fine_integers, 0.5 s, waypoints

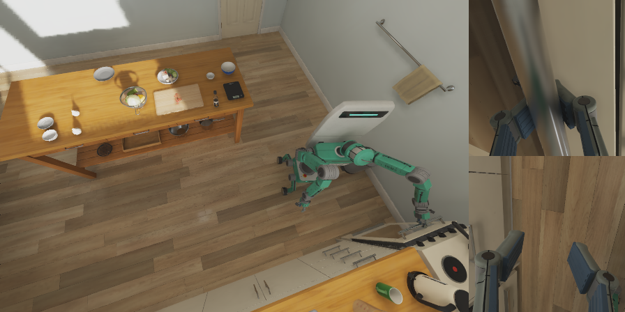R 467 -273 629, 45 4 -89, -89 -7 -45, 46. L 656 684 754, 88 22 -42, 40 10 91, 1. Base. Camera 526 -953 2128, -37 5 -93, 4 100 4
46654,-27257,62863,-20296,18698,-4494,4606,65594,68445,75358,13505,17364,11136,133,0,0,0

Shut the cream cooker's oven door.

46589,-27286,62918,-20279,18690,-4491,4608,68142,69351,76387,13419,17328,11261,0,-17,-10,3
